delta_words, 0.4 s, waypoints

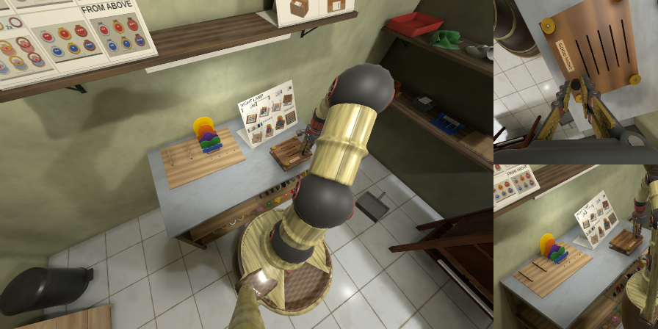R 339 775 578, 0 100 1, -17 -1 99, 19. Base. Camera 874, 0 85 53, 100 0 0

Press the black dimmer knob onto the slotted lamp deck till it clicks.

R down 5 away 1 tipaway 0 close 19 B501500500
